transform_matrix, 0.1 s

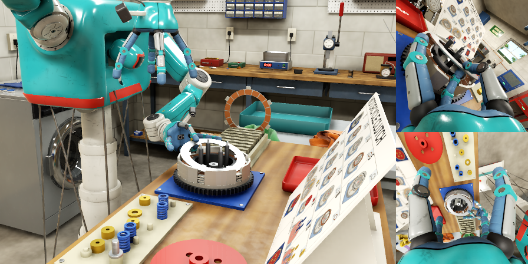R 381 -405 1150, -1 0 -100, -50 87 0, 126, tips 0 -73 123, 72 0 123, 0 72 123, -72 0 123. L 394 -171 940, 77 -63 3, -2 3 100, 0, tips 0 10 123, 76 0 121, 0 -2 120, -75 0 122. Base. Camera 657 -1074 1242, -26 92 -28, 96 28 2
right matrix: -0.867 -0.497 -0.010 0.381 -0.498 0.867 0.000 -0.405 0.008 0.005 -1.000 1.150; gripper: 0.126; thumb: 0.000 -0.073 0.123; index: 0.072 0.000 0.123; middle: 0.000 0.072 0.123; ring: -0.072 0.000 0.123
left matrix: 0.633 -0.017 0.774 0.394 0.774 0.028 -0.633 -0.171 -0.010 0.999 0.031 0.940; gripper: 0.000; thumb: 0.000 0.010 0.123; index: 0.076 0.000 0.121; middle: 0.000 -0.002 0.120; ring: -0.075 0.000 0.122
base: 0.000 0.000 0.000

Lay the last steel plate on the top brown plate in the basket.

right matrix: -0.867 -0.497 -0.010 0.382 -0.498 0.867 0.000 -0.405 0.009 0.005 -1.000 1.150
left matrix: 0.634 -0.019 0.773 0.389 0.773 0.028 -0.633 -0.167 -0.010 0.999 0.032 0.935; gripper: 0.008; thumb: 0.000 0.013 0.122; index: 0.075 0.000 0.122; middle: 0.000 -0.009 0.121
